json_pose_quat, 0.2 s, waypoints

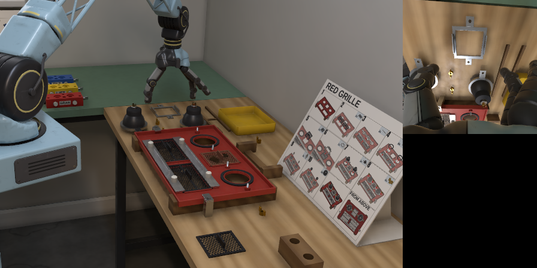R 768 359 49, 1 0 -100, 95 -30 1, 141, tips 0 -83 176, 30 124 157, 0 81 178, -30 125 157. Camera -332 -1118 728, 59 70 -41, 78 -62 6
{"arm": {"position": [0.768, 0.359, 0.049], "rotation": [0.005, 0.806, 0.592, 0.004], "gripper": 0.141, "thumb": [0.000, -0.083, 0.176], "index": [0.030, 0.124, 0.157], "middle": [0.000, 0.081, 0.178], "ring": [-0.030, 0.125, 0.157]}}

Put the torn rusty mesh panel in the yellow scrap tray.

{"arm": {"position": [0.756, 0.316, 0.076], "rotation": [0.004, 0.806, 0.592, 0.000], "gripper": 0.125, "thumb": [0.000, -0.074, 0.176], "index": [0.030, 0.125, 0.157], "middle": [0.000, 0.071, 0.178], "ring": [-0.030, 0.124, 0.158]}}
